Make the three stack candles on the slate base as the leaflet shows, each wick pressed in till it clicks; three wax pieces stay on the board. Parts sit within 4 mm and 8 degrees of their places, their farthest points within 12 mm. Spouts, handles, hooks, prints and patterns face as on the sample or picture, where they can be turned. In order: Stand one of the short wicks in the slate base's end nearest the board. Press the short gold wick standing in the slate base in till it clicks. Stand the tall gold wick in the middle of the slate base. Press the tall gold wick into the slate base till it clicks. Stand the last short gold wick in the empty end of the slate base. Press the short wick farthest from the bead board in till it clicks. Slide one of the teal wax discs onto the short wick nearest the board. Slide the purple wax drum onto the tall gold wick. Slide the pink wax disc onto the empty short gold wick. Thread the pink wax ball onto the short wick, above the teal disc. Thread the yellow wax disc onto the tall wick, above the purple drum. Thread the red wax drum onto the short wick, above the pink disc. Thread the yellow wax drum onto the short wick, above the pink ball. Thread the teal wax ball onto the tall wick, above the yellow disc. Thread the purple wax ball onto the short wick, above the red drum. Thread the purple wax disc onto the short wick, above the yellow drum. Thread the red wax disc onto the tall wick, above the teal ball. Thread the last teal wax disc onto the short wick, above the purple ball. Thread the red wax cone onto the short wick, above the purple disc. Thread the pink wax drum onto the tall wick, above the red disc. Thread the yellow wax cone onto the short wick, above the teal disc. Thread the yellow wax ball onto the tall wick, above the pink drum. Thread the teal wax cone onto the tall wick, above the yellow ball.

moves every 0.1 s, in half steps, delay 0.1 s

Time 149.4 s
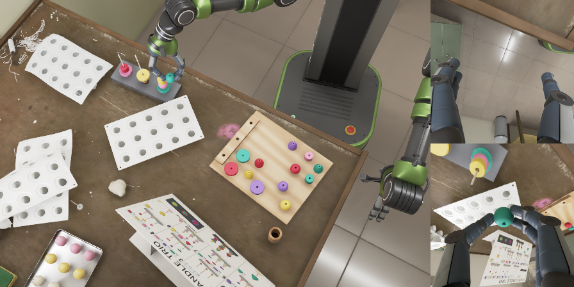C568 R439795431504593464600499509023t500480645i512521647m488521646e530765485 L599817333500600500529500596126t500575645i512426647m488426647e625731392

R394448579501518502500
R399454575501518502500
R414468565501516502500
R436484549501514502500
R461494531
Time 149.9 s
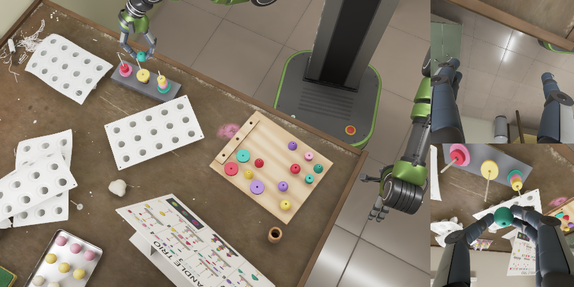C568 R419787445499593463600499497023t500480645i512521647m488521646e516761485 L599817333500600500529500596126t500575645i512426647m488426647e625731392

hold
hold
hold
hold
hold
hold
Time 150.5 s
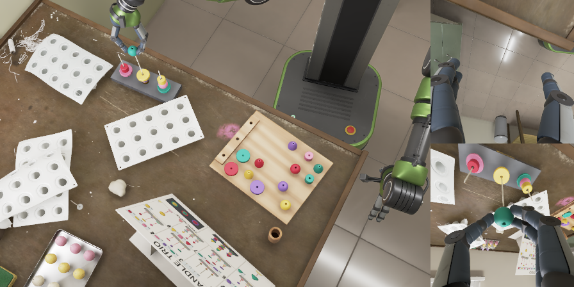C568 R415786448498593464600500494023t500480645i512521647m488521646e514760485 L599817333500600500529500596126t500575645i512426647m488426647e625731392

hold
R504496500
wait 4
R503508503
R505518502
R505526502
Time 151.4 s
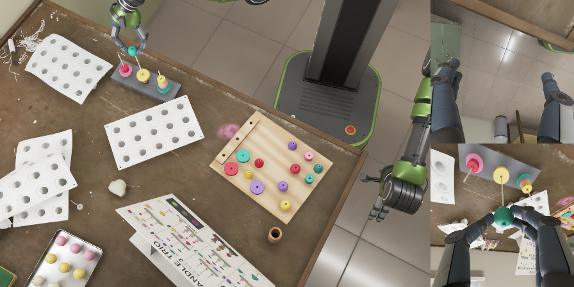C568 R415787448498593464600500494023t500480645i512521647m488521646e515761485 L599817333500600500529500596126t500575645i512426647m488426647e625731392

R505530502
R503544501
R503560501
R503582501
R503598501
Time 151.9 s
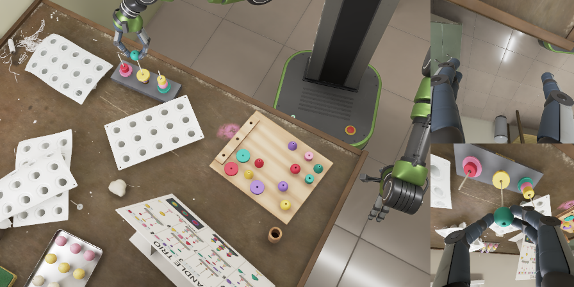C568 R415796448498593464600500494023t500480645i512520647m488521646e517761485 L599817333500600500529500596126t500575645i512426647m488426647e625731392

R503608503
R503606503
R503588503
R503564501t500506498i500493498m500494498
R503536501t500502499i500498499m500498499
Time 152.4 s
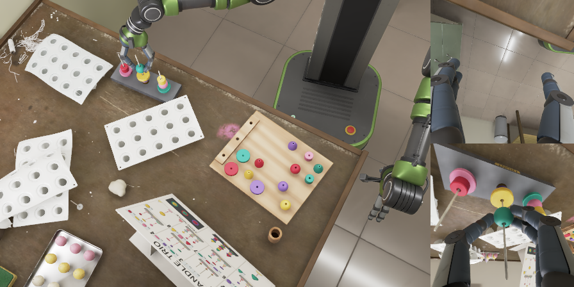C568 R415816448498593464600500494023t500480645i512520647m488521646e518762486 L599817333500600500529500596126t500575645i512426647m488426647e625731392

R503516501500500500500t500499500i500501500m500501500
Rt500498500i500502500m500503500
R503500501t500497500i500503500m500504500
Rt500496500i500504500m500504500
Rt500496500i500504500
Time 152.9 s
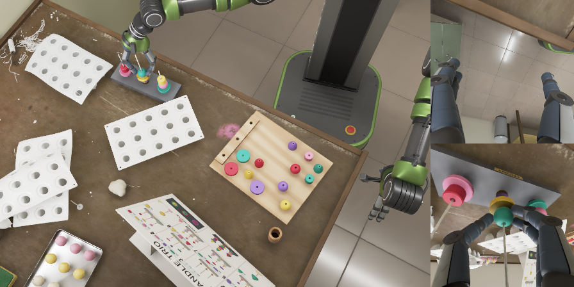C568 R415819448498593464600500494030t500477645i512523647m488524646e518762486 L599817333500600500529500596126t500575645i512426647m488426647e625731392

Rt500497500
Rt500498500
hold
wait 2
R503478501
R503454501
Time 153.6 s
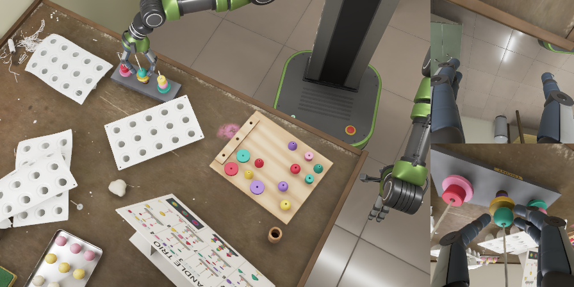C568 R415819448498593464600500494036t500473645i512527647m488526646e518762486 L599817333500600500529500596126t500575645i512426647m488426647e625731392

R503418501500502500500
R503388501500504500500
R507368497
R515362490500506500500
R541380468500508500500
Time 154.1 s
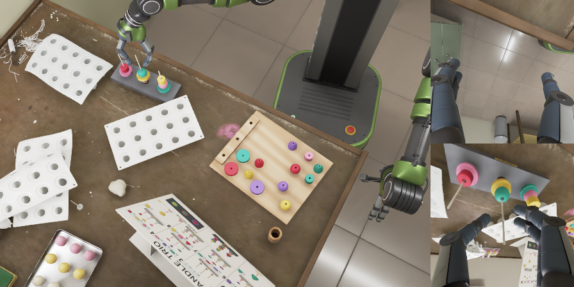C568 R416798447497593464600500492036t500473645i512527647m488526647e518762485 L599817333500600500529500596126t500575645i512426647m488426647e625731392

R566406445500510500500
R591450425500510500500
R603488413500510500500
R608516409499510498500
R610528409499510498500
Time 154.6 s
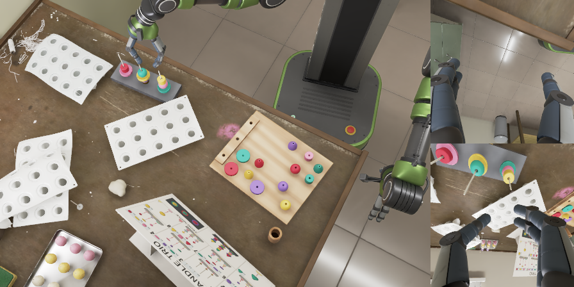C568 R432789433494593465599500485036t500473645i512527647m488526647e527764484 L599817333500600500529500596126t500575645i512426647m488426647e625731392

R610534409499510498500
R611536406500510500500
R611536406500510500500
R611536406498510501500
R609536407498510501500
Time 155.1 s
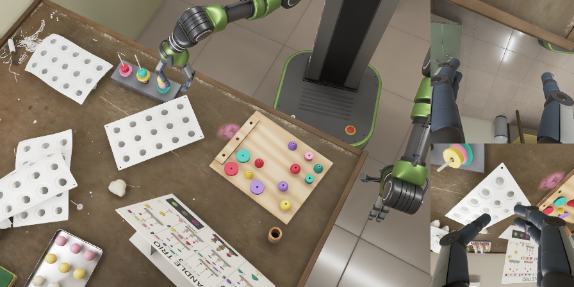C568 R454796415492593465597500478036t500473645i512527647m488526647e538766485 L599817333500600500529500596126t500575645i512426647m488426647e625731392

R610538409500510500500
R610536409500510500500
R610536409499510498500
R610536409499510498500
R611536406499510498500m500501500
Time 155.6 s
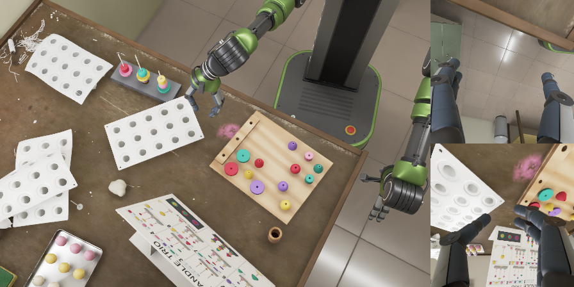C568 R473803398490593466596500471036t500473645i512527647m488526647e542766484 L599817333500600500529500596126t500575645i512426647m488426647e625731392

R611536406498510501500
R611536406498510501500
R609536407500510500500
R609536407500508500500
R610536409499508498500
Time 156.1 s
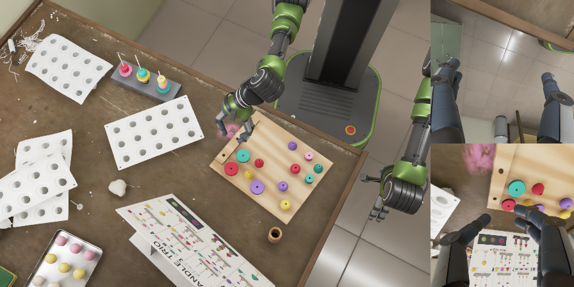C568 R495810380487593467593501464037t500473645i512527647m488527647e542765476 L599817333500600500529500596126t500575645i512426647m488426647e625731392

R610536409499510498500
R610536409499510498500
R609534407500510500500
R608534409500510500500
R603532413500510500500
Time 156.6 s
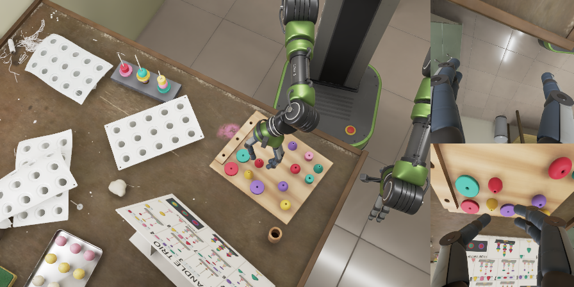C568 R516818361485593468591501458037t500473645i512527647m488527647e545761460 L599817333500600500529500596126t500575645i512426647m488426647e625731392

R588526428
R568520445499506498500
R543512468
hold
R507500497
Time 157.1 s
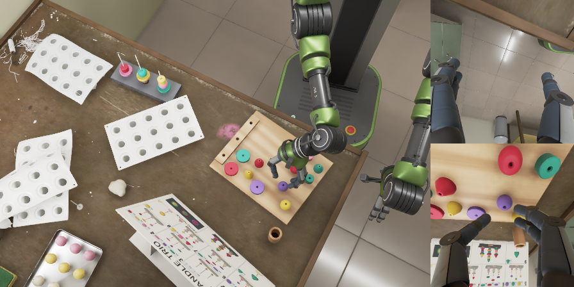C568 R531823348483593468589500454037t500473645i512527647m488527647e551752443 L599817333500600500529500596126t500575645i512426647m488426647e625731392

hold
hold
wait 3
R496498501
hold
hold
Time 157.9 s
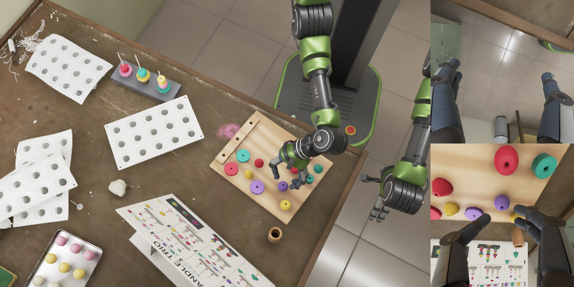C568 R531823348484593468589500454037t500473645i512527647m488527647e550752442 L599817333500600500529500596126t500575645i512426647m488426647e625731392

hold
hold
R500512500
R499524496
R497538497
R497542497
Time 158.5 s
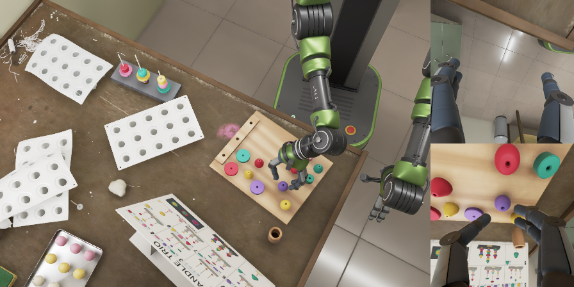C568 R531825348483593468589500454037t500473645i512527647m488527647e550751441 L599817333500600500529500596126t500575645i512426647m488426647e625731392

R497542499
R500536500
R499526503
hold
hold
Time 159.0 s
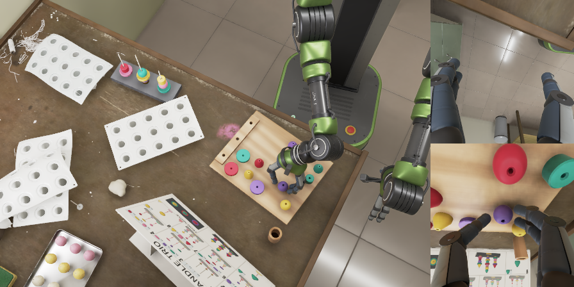C568 R531833347483593468589500454037t500473645i512527647m488527647e551749437 L599817333500600500529500596126t500575645i512426647m488426647e625731392

Rt500504500i500495500m500496500
Rt500510500i500494500m500489500
R501498504t500505500i500494500
Rt500505500i500494500m500495500
Rt500502499i500498499m500499499
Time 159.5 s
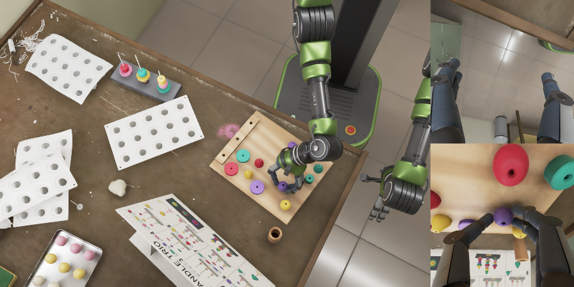C568 R531833347484593468589500454026t500478646i512521647m488521647e551749437 L599817333500600500529500596126t500575645i512426647m488426647e625731392

Rt500506498i500497498m500497498
Rt500509497i500495498m500494498
Rt500507498i500496499
R499494503
R499478503
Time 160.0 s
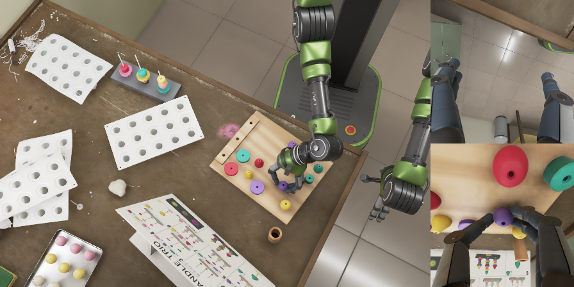C568 R531833347484593468589500454025t500479645i512521647m488521647e551749437 L599817333500600500529500596126t500575645i512426647m488426647e625731392

R494460507
R473446528501502502500
R446444554501506502500
R418448576499510503500
R401454585498512501500t500507498i500494498m500493498
